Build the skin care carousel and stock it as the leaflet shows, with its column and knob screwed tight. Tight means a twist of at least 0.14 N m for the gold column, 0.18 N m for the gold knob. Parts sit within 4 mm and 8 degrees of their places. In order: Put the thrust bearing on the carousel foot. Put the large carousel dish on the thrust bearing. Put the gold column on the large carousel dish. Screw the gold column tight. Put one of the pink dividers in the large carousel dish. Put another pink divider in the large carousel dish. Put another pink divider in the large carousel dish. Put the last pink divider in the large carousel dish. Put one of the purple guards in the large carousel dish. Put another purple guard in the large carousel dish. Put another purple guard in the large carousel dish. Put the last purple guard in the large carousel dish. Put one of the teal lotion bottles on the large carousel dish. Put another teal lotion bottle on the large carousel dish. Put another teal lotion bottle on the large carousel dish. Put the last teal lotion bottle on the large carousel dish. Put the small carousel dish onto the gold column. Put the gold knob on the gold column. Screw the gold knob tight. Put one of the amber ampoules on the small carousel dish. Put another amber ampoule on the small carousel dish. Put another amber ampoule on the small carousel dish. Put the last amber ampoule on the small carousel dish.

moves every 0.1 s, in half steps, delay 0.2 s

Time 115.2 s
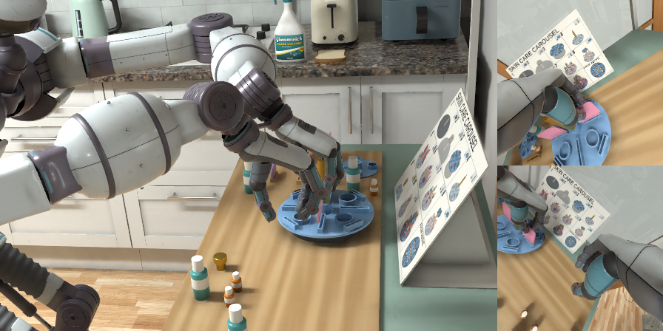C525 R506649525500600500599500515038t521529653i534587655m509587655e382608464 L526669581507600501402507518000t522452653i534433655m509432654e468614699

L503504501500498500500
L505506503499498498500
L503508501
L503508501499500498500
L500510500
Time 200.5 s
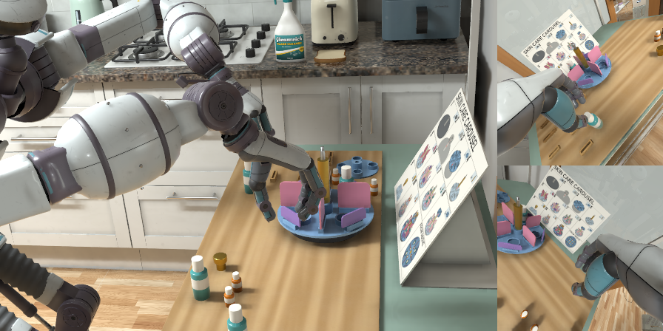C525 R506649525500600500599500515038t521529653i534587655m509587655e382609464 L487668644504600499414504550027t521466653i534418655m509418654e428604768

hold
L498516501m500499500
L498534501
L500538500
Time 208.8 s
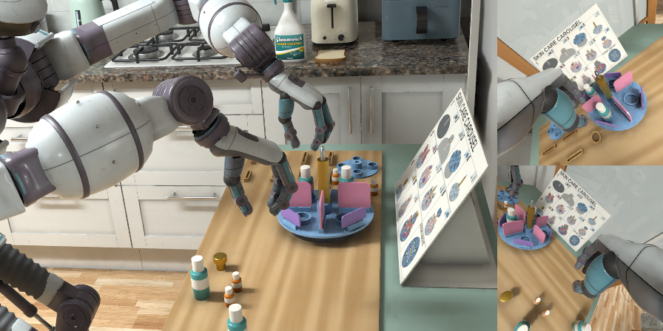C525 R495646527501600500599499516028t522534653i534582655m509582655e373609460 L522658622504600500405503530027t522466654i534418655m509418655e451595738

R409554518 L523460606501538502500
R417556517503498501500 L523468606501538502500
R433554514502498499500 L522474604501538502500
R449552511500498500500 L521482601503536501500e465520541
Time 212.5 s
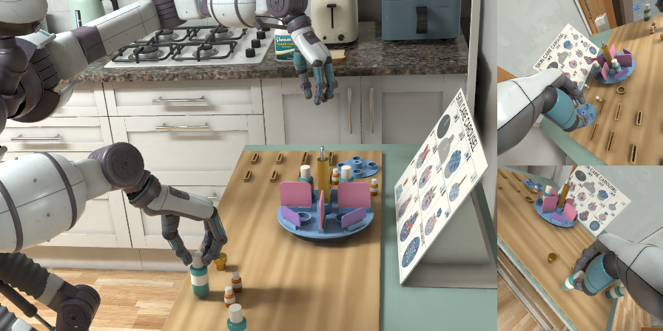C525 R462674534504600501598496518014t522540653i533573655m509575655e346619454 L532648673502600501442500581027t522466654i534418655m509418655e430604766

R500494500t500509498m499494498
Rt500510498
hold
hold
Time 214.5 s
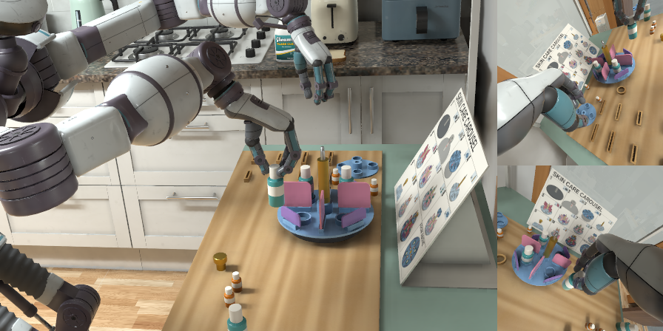C525 R504650577503600499597497477013t522540653i533573655m508574655e411602483 L532648673502600501442500581027t522466654i534418655m509418655e430604766

R541542539499512498500
R525546523499508498500
R511542509
R503534501
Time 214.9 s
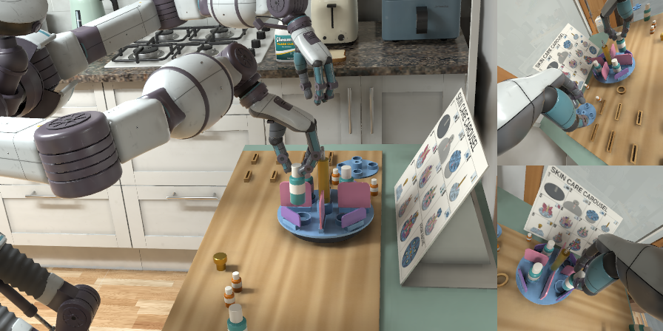C525 R515658588503600497594497467013t522540653i533573655m509574655e426604498 L532648673502600501442500581027t522466654i534418655m509418655e430604766

R499518498
hold
R500500500
hold
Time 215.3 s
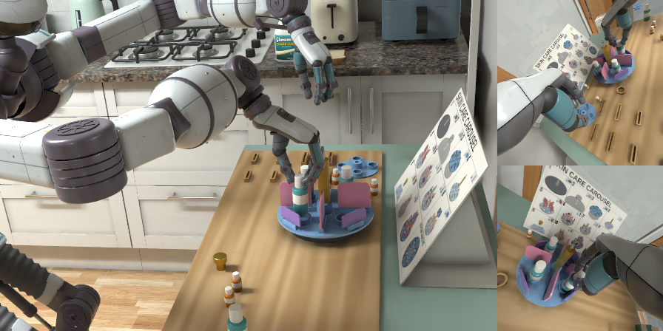C525 R516664588503600497594496466013t522540653i533573655m509574655e428607500 L532648673502600501442500581027t522466654i534418655m509418655e430604766

hold
R500500500
R500504500499500498500
R499508503501500497500
R499510503
R500508500
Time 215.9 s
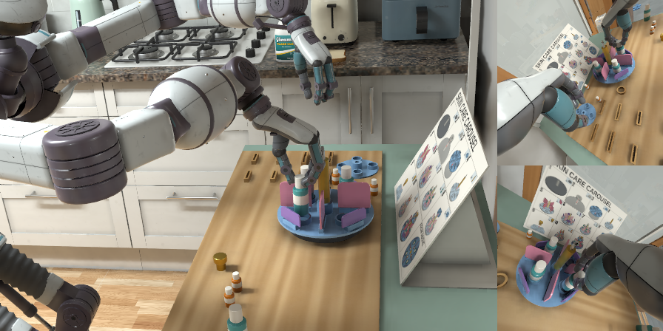C525 R516664588504600497594496466013t522540653i533573655m509574655e428607500 L531648673502600501442500581027t522466654i534418655m509418655e430604766

R500508500
R500510500
R500510500
R500510500
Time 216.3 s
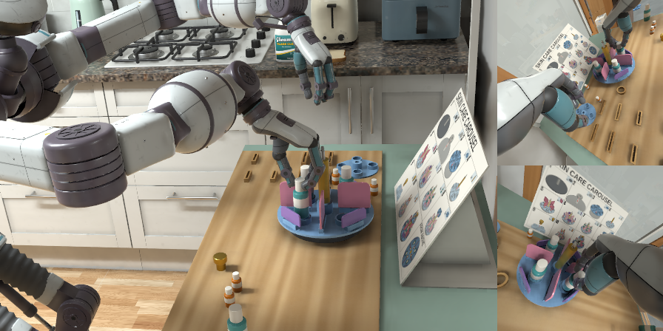C525 R516666589504600498594495466013t522540653i533573655m509574655e428609499 L532648673502600501442500581027t522466654i534418655m509418655e430604766

R500508500
R500508500
R500510500
R500510500t498509498
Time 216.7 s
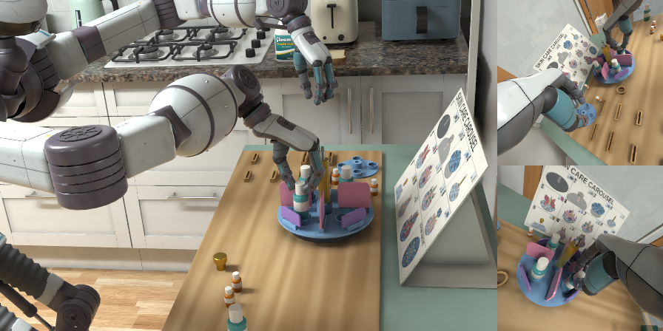C525 R516668589504600498594495466013t522540653i533573655m509574655e428610499 L532648673502600501442500581027t522466654i534418655m509418655e430604766

hold
hold
hold
Lt500501500i500497500m500501500
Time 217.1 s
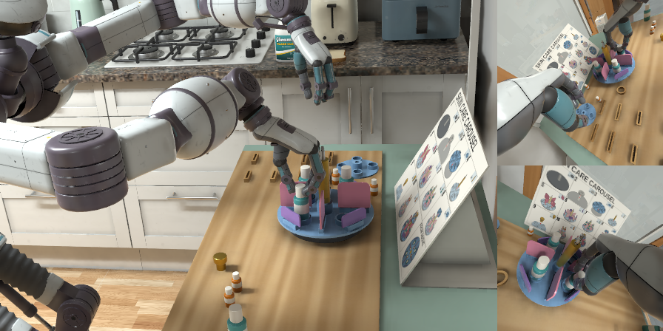C525 R516670589504600498594495466013t521540653i533573655m509574655e428611499 L532648673502600501442500581027t522466654i534418655m509418655e430604766

Lt499511502i498486503m499510493
Lt499528502i495469502m498525471
Lt500540499i491462499m499527450
Lt501534497i493468496m500514456
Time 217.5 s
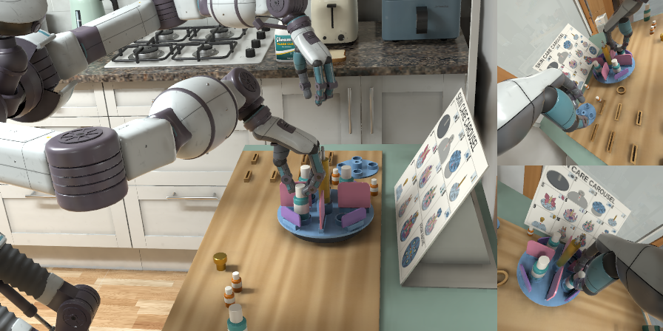C525 R516670589504600498594495466013t521540653i533573655m509574655e428611499 L531648673502600501442500581030t521468654i533414656m509421653e430604766

Lt501523496i493482495m501502471
Lm501500487
Lm501501493
hold
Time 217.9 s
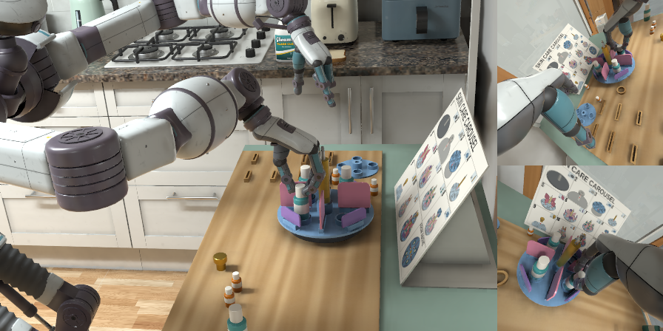C525 R516670589504600498594495466013t521540653i533573655m509574655e428611499 L531648673502600501442500581081t522511652i523374654m508445598e430604766

Lm500500498
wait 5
Rt500509498
Rt500507498i500497499m500495498 Lt500494501i500502500
Rt500502499i500499499m500498499 Lt500490501i500505500
Rt500499500i500501500m500501500 Li499503500
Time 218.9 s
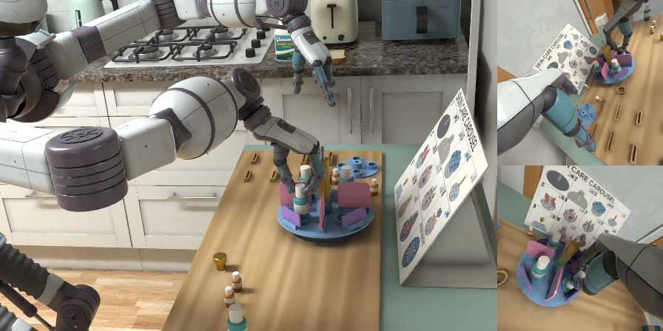C525 R516670589504600498594495466013t521540653i533573655m509574655e428611499 L531648673502600501442500581082t522514652i522376655m509446593e430604766

Lt499493500i499499498
Rt500499500i500501500m500501500
Ri500501500m500501500 Lt500497500i500497498
Rt500497500i500504500m500503500
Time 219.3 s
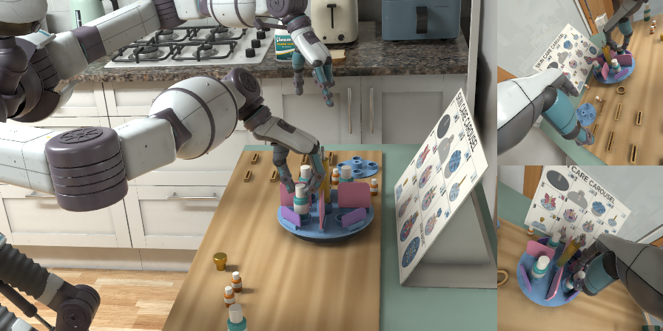C525 R516670589504600498594495466016t521538653i533574655m509575655e428611499 L531648673502600501442500581068t522504653i521384657m509446593e430604766

Rt500495500i500509500m500507500 Li500502500
Rt500496500i500507500 Li500502500
Rt500499500m500503500
R499498498
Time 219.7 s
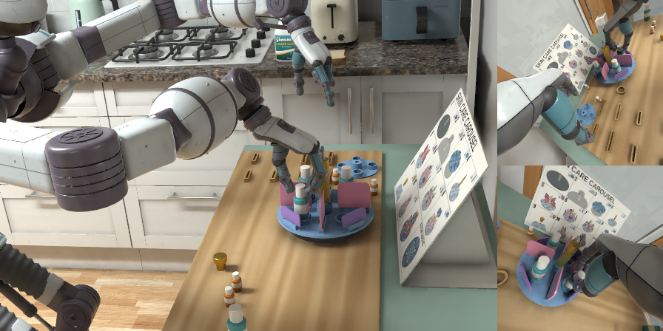C525 R516670589504600498594495466025t521534653i533580655m509580655e428611499 L531648673502600501442500581066t521501653i521382655m509446593e430604766

R498480494 L502494499501500502500
R493460485499498498500e484474484 L502490499
R485450463499496498500 L502498499501502502500
R478452440500494500500 L500508500
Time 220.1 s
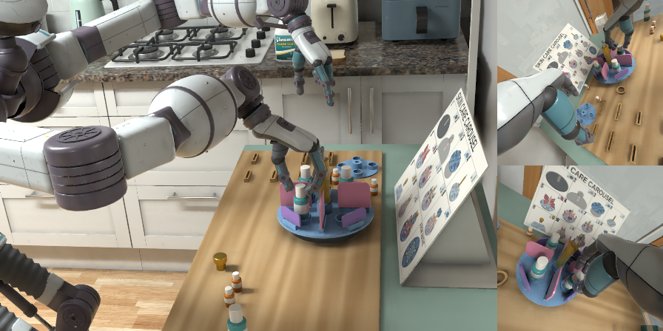C525 R515667588504600498594495467027t521534653i533582655m509582655e428610499 L532647673501600501442499581066t521501653i521383655m509446593e430604765

R471462419503492501500 L499510498
R467468408503490501500
R464476400501488502500
R464482400501488502500
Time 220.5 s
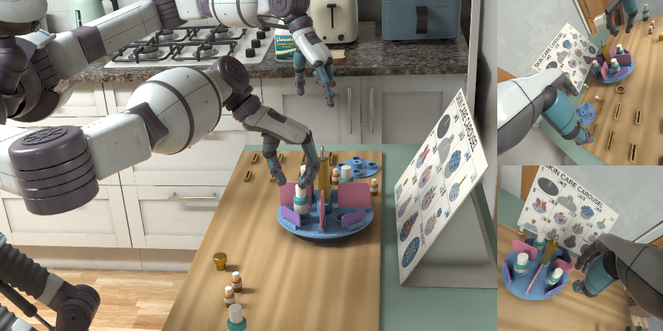C525 R511659577505600498595494470027t521534653i533582655m509582655e418606489 L532648673500600502442499582066t521501653i521383655m509446593e431604765

R463488401501490502500e410504433
R464494398501490502500e408506438
R464496398500490500500e404508448
R464500398501490502500e405512450
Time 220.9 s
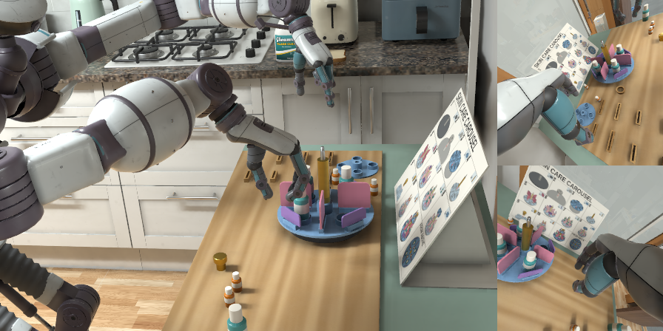C525 R503654554505600499598495479027t521534653i533582655m509582655e400607474 L532648673500600502442499582066t521501653i521383655m509446593e431604765

R464502398501490502500
R464504400500490500500
R463510401500490500500
R463512401501488502500
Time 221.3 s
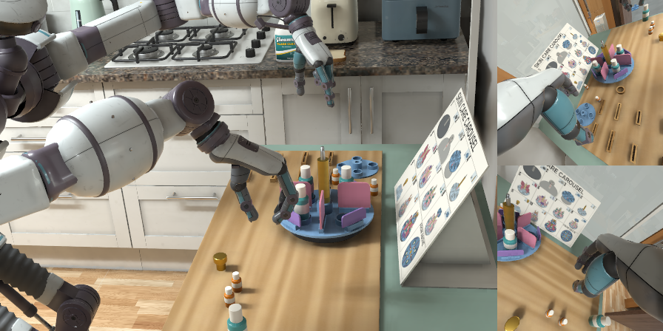C525 R496655532504600499599496487027t521534653i533582655m509582655e380609463 L532648673500600502442499582066t521501653i521383655m509446593e431604765

R464520400503488501500
R465524402502490499500e417512479
R467528408500492500500
R471530419500492500500
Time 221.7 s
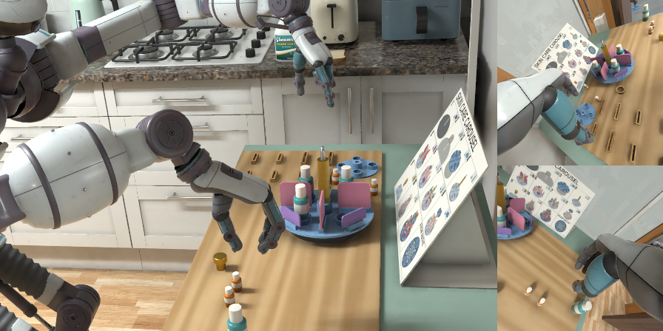C525 R488658511504600500600496495027t521534653i533582655m509582655e362614456 L532648673500600502442499582066t521501653i521383655m509446593e431605765

R478538436501494502500
R484538453501496502500
R490538472
R495532485500498500500
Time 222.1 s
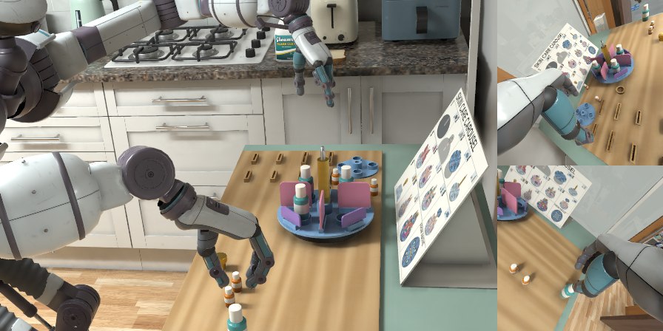C525 R483665496504600500600496501027t521534653i533582655m509582655e348617454 L532648673501600502442499582066t521501653i521383655m509446593e431605765

R498518494
hold
R500500500
hold
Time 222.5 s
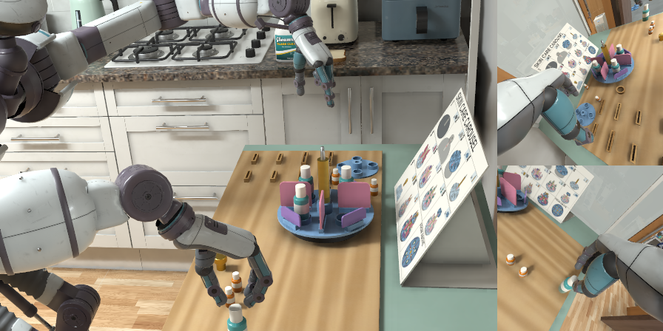C525 R482670493504600500600496502027t521534653i533582655m509582655e345618454 L532648673500600502442499582066t521501653i521383655m509446593e431605765

hold
R497516503t500499500m500501500
R496532506498502501500
R496538506
R499530503
R500518500
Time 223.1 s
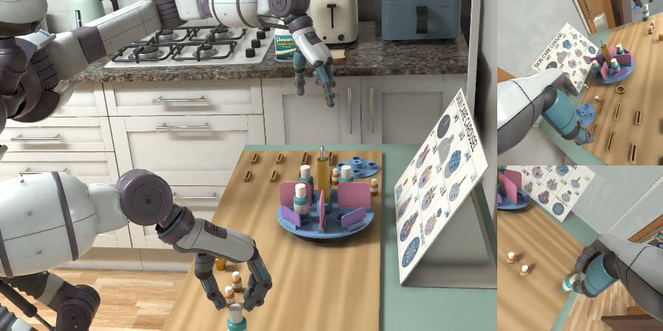C525 R482672493504600500600496502028t521534653i533582655m509582655e345619454 L532648673500600502442499582066t521501653i521383655m509446593e431605765

hold
hold
hold
Rt500504500i500496500m500496500
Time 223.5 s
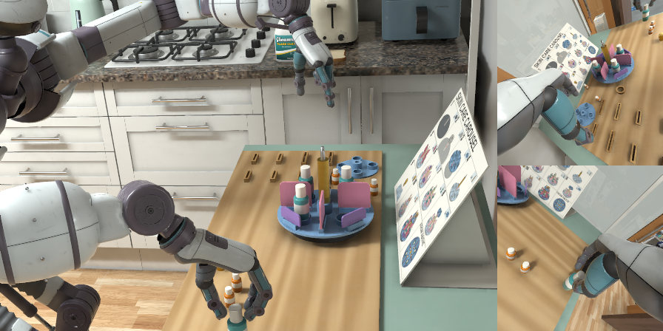C525 R481677493503600500600497501029t521534653i533582655m509583655e345620454 L532648673500600502442499582066t521501653i521383655m509446593e431605765

Rt500506500i500495500m500494500
Ri500495500
Rt500505500i500494500m500494500
Rt500505500i500494500m500494500
Rt500500499i500494500m500499500
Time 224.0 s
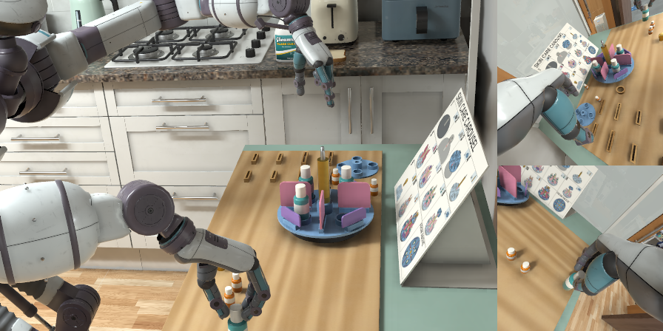C525 R481677493503600500600497501018t521539653i533577655m509577655e345620454 L532648673500600502442499582066t521501653i521383655m509446593e431605765

Ri500494500m500500499
Rt501506498i500498499m500496498
Rt501511498m500494498
hold
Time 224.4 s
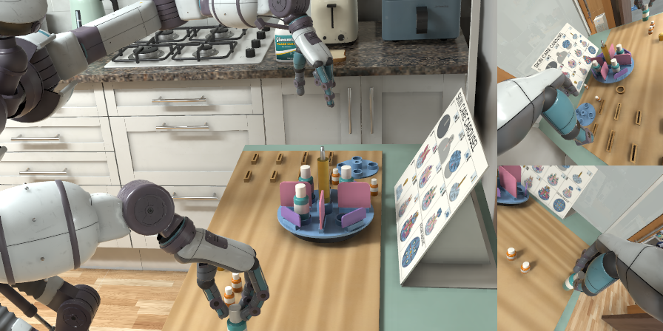C525 R481677493503600500600497501016t521538653i534571655m509576655e345620454 L532648673500600502442499582066t521501653i521383655m509446593e431605765

R500492500i499497499
R500480500
R500474500
R500474500
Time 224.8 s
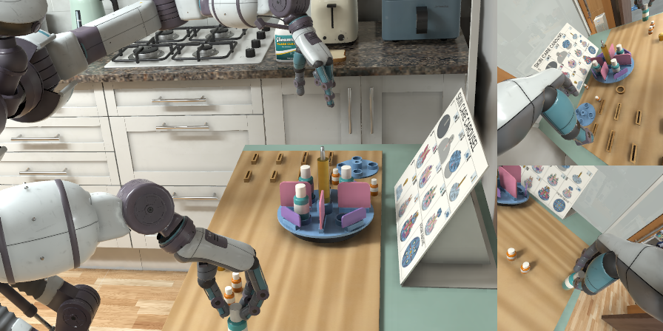C525 R481676493503600500600497501013t522540653i534573655m509575655e345620454 L532648673500600502442499582066t521501653i521383655m509446593e431605765

R500482500
Rt501510497i499496498m500493497
R500498500t501511497i499495498
hold
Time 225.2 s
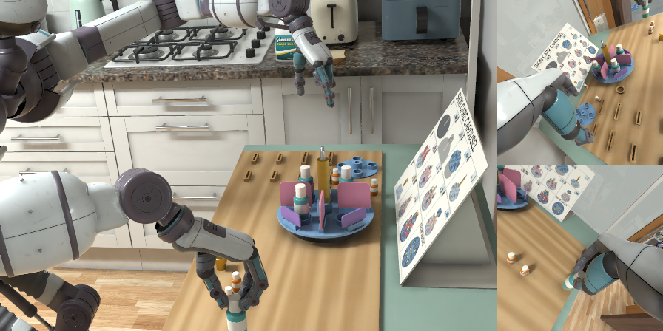C525 R481672493504600500600496501013t522540653i534572655m509575655e345619454 L532648673500600502442499582066t521501653i521383655m509446593e431605765

hold
R505478509
R511454520e517484501
R524438540499498498500e537476504
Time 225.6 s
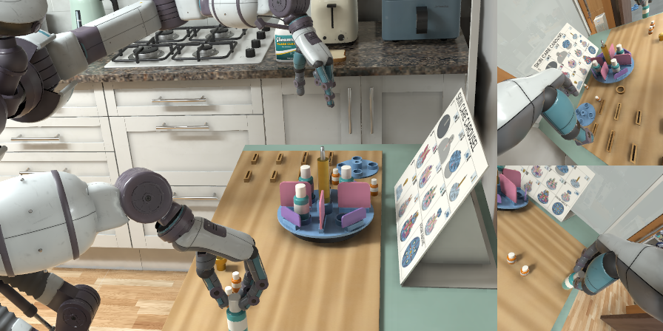C525 R481672493503600500600497501013t522540653i534572654m510575655e345619454 L532648673500600502442499582066t521501653i521383655m509446593e431605765

R539436559499496498500
R548442573498496501500
R552448580498496501500
R556454585498496501500
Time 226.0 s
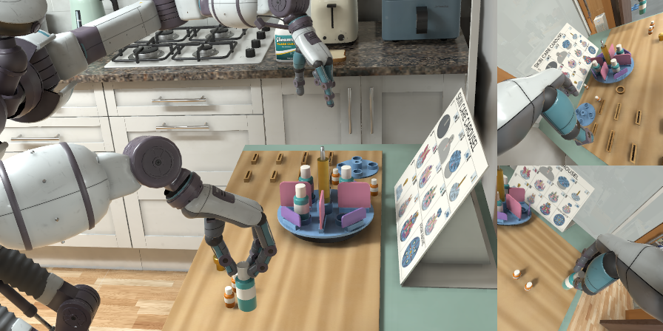C525 R487659503505600500600496503013t522540653i534572654m510575655e352615455 L532648673500600502442499582066t521501653i521383655m509446593e431605765

R556456585500496500500
R556462587500494500500e586470530
R557466588499494498500
R558470590499494498500
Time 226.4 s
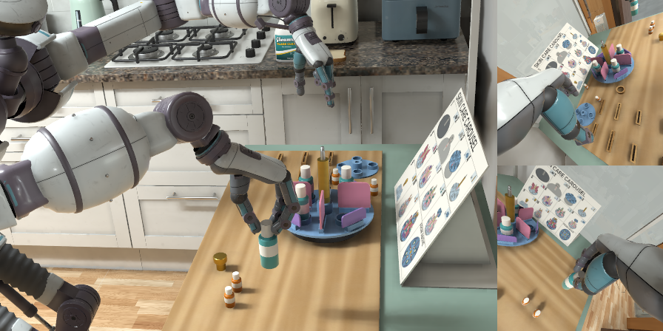C525 R498650521504600499600497506013t522540653i534572654m510575655e370611459 L532648673500600502442499582066t521501653i521383655m509446593e431605765

R558476590500496500500
R560478592500496500500e588476549
R560482592497496499500e585478552
R558488592497494499500e582480555
